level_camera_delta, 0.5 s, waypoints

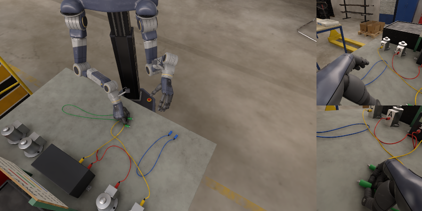R -179 1021 595, 44 90 -3, -7 0 -100, 4, tips 18 32 107, 18 58 108, 7 44 74, -10 41 66, -22 39 59. L -5 801 580, -53 77 -35, -40 14 91, 96, tips 15 12 123, 21 -106 124, 4 -106 125, -13 -107 122, -28 -104 102. Base. Camera 1838, 1 82 57, 100 -1 0

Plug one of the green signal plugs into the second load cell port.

R499491500500500500496t501510496i501491495m500500495r500500495l501500497 L500500500 B500500500
